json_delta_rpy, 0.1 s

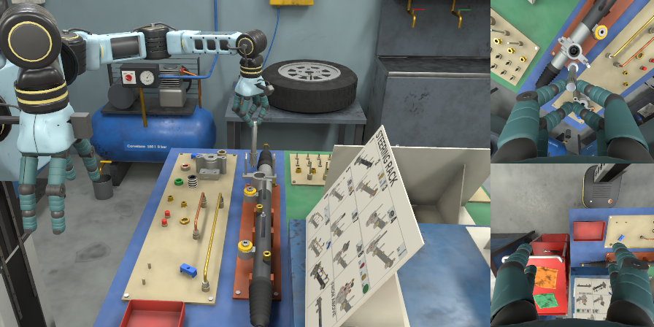R 309 -361 411, 0 0 -100, 0 100 0, 112, tips 19 -66 131, 19 66 131, -19 66 131, -19 -66 131. L 532 353 230, -1 1 -100, -76 -65 0, 9, tips 19 11 130, 19 -14 131, -19 -4 128, -19 6 128. Base. Camera 594 -893 757, -5 88 -47, 100 6 0

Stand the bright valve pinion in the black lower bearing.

{"left": {"position": {"x": 2.9, "y": -4.7, "z": -1.5}, "grip": 0.00}}
